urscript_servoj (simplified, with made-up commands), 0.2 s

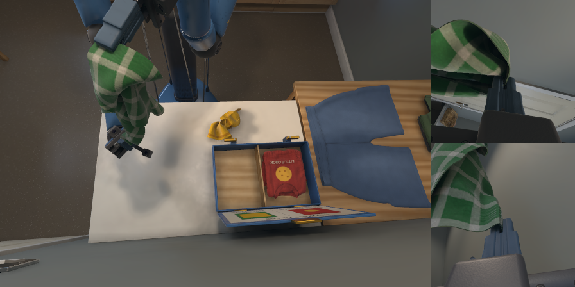R joints -3 13 57 158 -84 -137, 570 -104 416, 40 40 83, 74 -67 -3, 2. L joints -33 29 143 -3 -93 90, 514 -50 692, 85 -49 -18, 16 -9 98, 3. Torso joints 837. Base. Camera 751 64 947, -31 9 -95, 6 100 7
right: servoj([-0.0555, 0.2220, 1.0020, 2.7494, -1.4593, -2.3952])
right: rq_move(250)
left: servoj([-0.5756, 0.5142, 2.4942, -0.0578, -1.6199, 1.5769])
left: rq_move(248)
set_torso([0.837])
set_base([0.000, 0.000, 0.0000])

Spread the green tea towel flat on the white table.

right: servoj([-0.0298, 0.1827, 1.0933, 2.7061, -1.3762, -2.3184])
right: rq_move(255)
left: servoj([-0.5565, 0.5042, 2.5002, -0.0301, -1.6251, 1.5752])
left: rq_move(254)
set_base([0.000, 0.000, -0.0002])
